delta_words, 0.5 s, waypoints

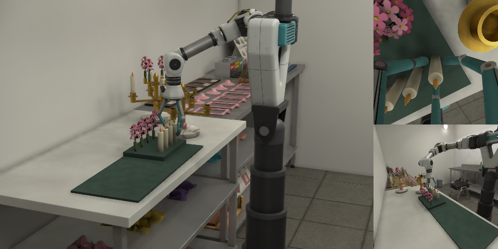R -51 662 2323, 1 100 0, 99 -1 12, 31, tips 0 -22 199, 19 11 199, -19 11 199. Base. Camera 728, 0 26 97, 100 0 0

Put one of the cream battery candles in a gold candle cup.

R down 23 tipaway 0 close 17t500508500i492495500m508496500 B500500500
